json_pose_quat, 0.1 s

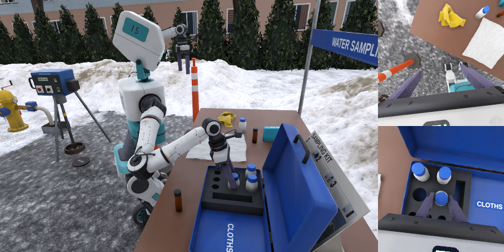R 265 -595 73, 29 -20 -94, -57 -82 0, 44. L 386 213 385, 0 0 -100, 0 -100 0, 128. Base. Camera -165 -1213 667, 34 85 -42, 92 -39 -5
{"right": {"position": [0.265, -0.595, 0.073], "rotation": [0.054, 0.939, -0.295, 0.170], "gripper": 0.044}, "left": {"position": [0.386, 0.213, 0.385], "rotation": [0.001, 1.000, 0.001, 0.000], "gripper": 0.128}, "base": [0.000, 0.000, 0.000]}

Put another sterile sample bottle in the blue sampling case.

{"right": {"position": [0.265, -0.595, 0.072], "rotation": [0.054, 0.939, -0.295, 0.169], "gripper": 0.056}}
